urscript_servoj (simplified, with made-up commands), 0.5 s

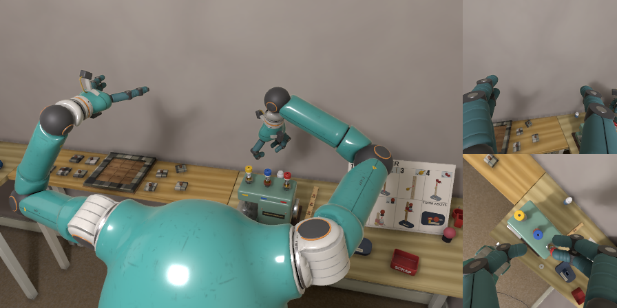R joints 100 48 -51 101 81 -99 115, 531 -65 308, 26 12 -96, 72 -69 10, 35, tips 0 -27 129, 12 25 130, -12 25 130. L joints 37 71 52 142 -110 84 -55, 416 342 567, 98 -17 -7, -17 -99 -2, 126, tips 0 75 145, 12 -74 147, -12 -74 147. Torso joints 430. Base. Camera -401 -199 985, 78 22 -59, 24 -97 -4
right: servoj([1.7483, 0.8421, -0.8852, 1.7608, 1.4099, -1.7213, 2.0033])
right: rq_move(184)
right: set_thumb([0.000, -0.027, 0.129])
right: set_index([0.012, 0.025, 0.130])
right: set_middle([-0.012, 0.025, 0.130])
left: servoj([0.6536, 1.2431, 0.9017, 2.4781, -1.9248, 1.4657, -0.9539])
left: rq_move(0)
left: set_thumb([0.000, 0.075, 0.145])
left: set_index([0.012, -0.074, 0.147])
left: set_middle([-0.012, -0.074, 0.147])
set_torso([0.430])
set_base([0.000, 0.000, 0.0000])

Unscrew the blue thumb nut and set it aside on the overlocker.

right: servoj([1.7652, 0.8210, -0.9085, 1.7403, 1.3941, -1.7422, 2.0080])
right: rq_move(170)
right: set_thumb([0.000, -0.030, 0.129])
right: set_index([0.012, 0.029, 0.131])
right: set_middle([-0.012, 0.029, 0.131])
left: servoj([0.6534, 1.2419, 0.9024, 2.4778, -1.9241, 1.4654, -0.9552])
set_base([0.000, 0.000, -0.0001])
